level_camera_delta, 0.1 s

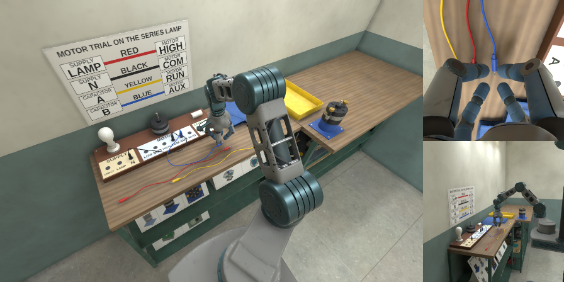R 41 688 645, 10 99 7, 10 -8 99, 25, tips 0 -22 158, 22 0 157, 0 22 157, -22 0 157. Base. Camera 748, 0 74 67, 100 0 0

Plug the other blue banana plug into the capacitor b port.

R494523496501495501501t500500500i500500500m500500500r500500500 B500500500
